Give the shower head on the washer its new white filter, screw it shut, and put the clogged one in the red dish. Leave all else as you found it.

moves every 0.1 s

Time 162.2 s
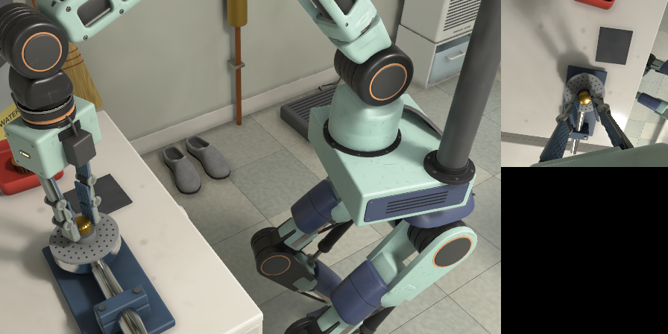C541 R441643386500600500561500579026e505555442

R500500500500555500500
R500500500500555500500
R500500500500555500500
R500500500500555500500
R500500500500555500500
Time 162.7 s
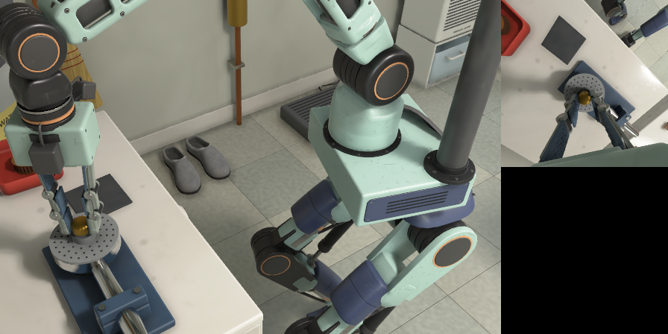C541 R441643386500600500599500490026e509554438

R500500500500556500500
R500500500500555500500
R500500500500555500500
R500500500501555500500
R500500500501555500500
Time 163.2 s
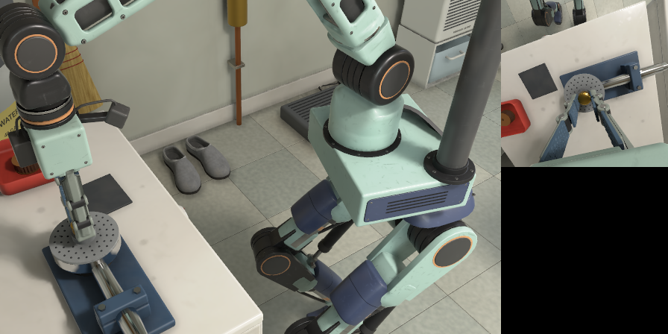C541 R441643386500600500542500409026e511554433

R500500500500554500500
R500500500500554501500
R500500500501554501500
R500500500501555500500
R500500500500555500500
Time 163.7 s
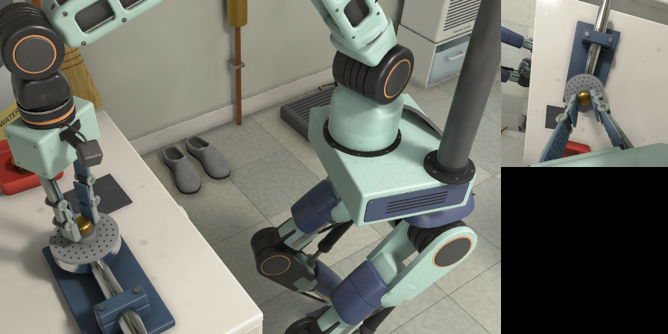C541 R441643386500600500445500417026e514554429

R500500500500554500500
R500500500501555500500
R500500500501556500500
R500500500500555500500
R500500500500554500500
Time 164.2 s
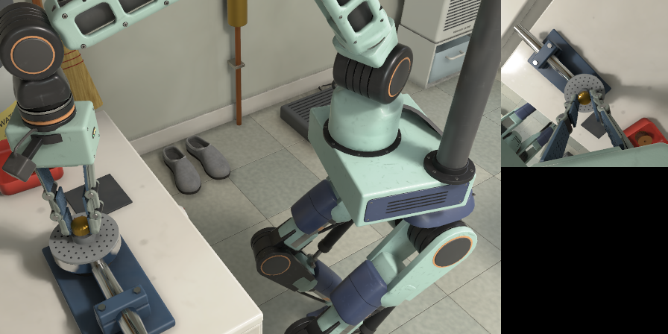C541 R441643386500600499400500504026e517555424

R500500500500556500500
R500500499501555500500
R500500499501556500500
R500500500500547501500
R500500500500534501500e506503490
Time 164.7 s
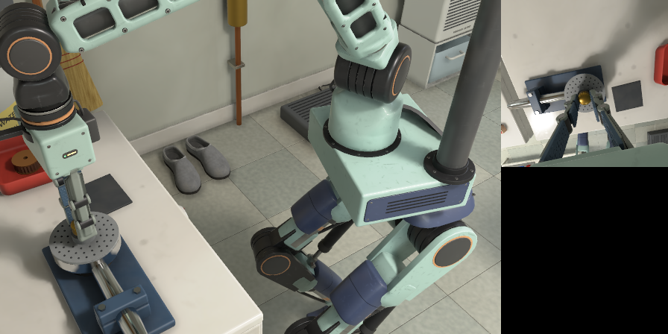C541 R441643386500600499445501583026e520557419

R500500500500520501513
R500500500501509500500
hold
hold
R500500500
hold
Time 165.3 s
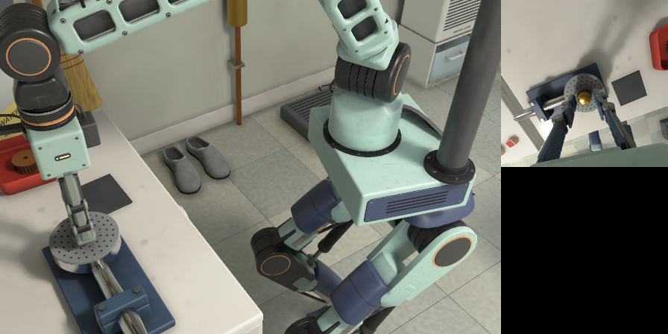C541 R441643386500600500456500590040e521558417

hold
hold
R500500500500489500500
R500500500500476500500
R500500500499462500500
R500500501500451500500
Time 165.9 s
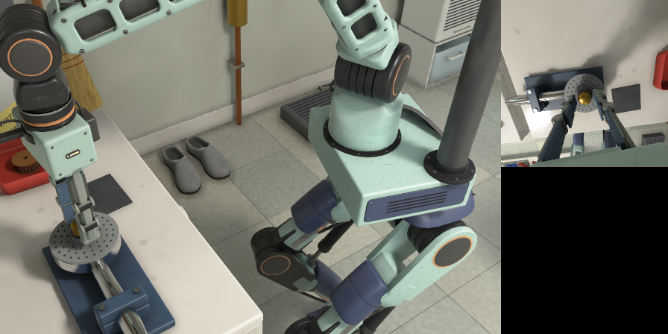C541 R441643385500600500428500570040e520557419

R500499500500447500500
R500500500500445499500
R500500500500445499500e495499507
R500500500500445500500
R500500499500444500500
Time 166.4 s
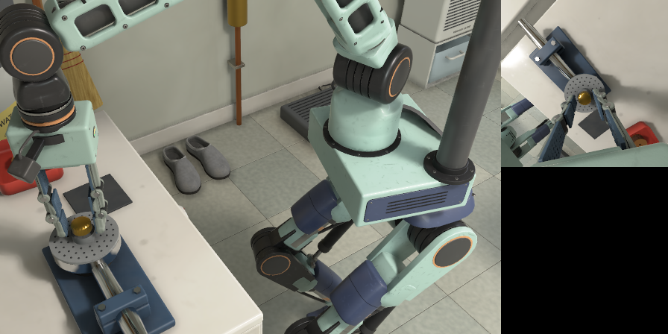C541 R441643385500600500403500476040e517555424

R499500501500445499500
R500500500500445499500
R500500500500445500500
R500500500500446500500
R500500500500446499500
